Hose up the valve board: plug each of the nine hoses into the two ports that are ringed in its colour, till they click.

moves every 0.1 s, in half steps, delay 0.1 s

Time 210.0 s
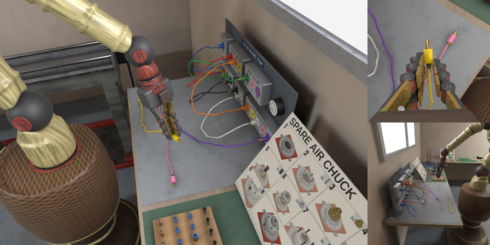C542 R480646410518598490433504426013e383517416

R568482548498464499500
R568488548498462499500
R571494544499462497500
R572500543501464498500
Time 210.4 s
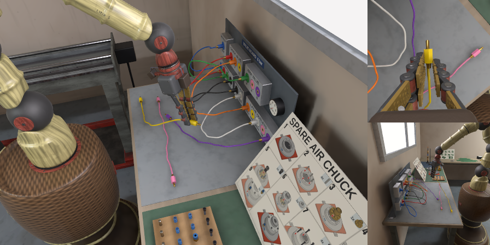C542 R493643420519598493453503412013e391518417

R571508540500464500500
R571514538498462499500
R573520534499462497500
R572526530499464497500
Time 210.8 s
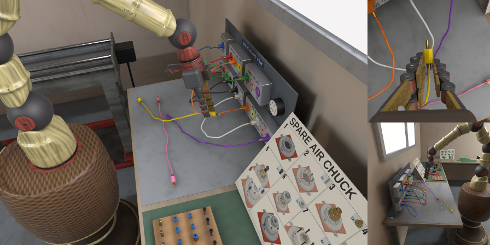C542 R509645429520598497479502402013e406522420

R569532527499464497500
R568538524499464497500
R565544519499470497500
R559546514499476497500
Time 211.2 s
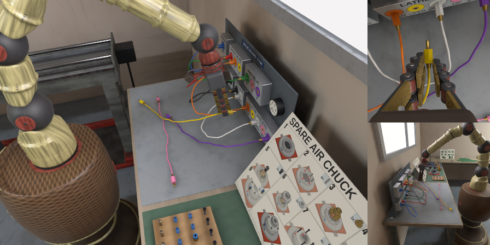C542 R526653437520598502509501400013e425531423

R543536509499486496500
R526522505
R510506501501498498500
hold
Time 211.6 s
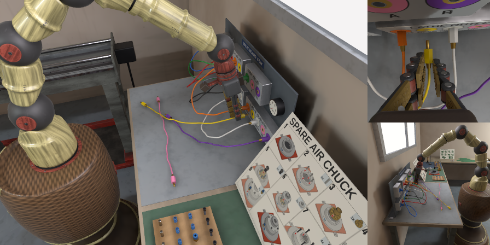C542 R535661439521598504518500402013e432536424

hold
hold
R504498499496500499500
R510498501492500499500
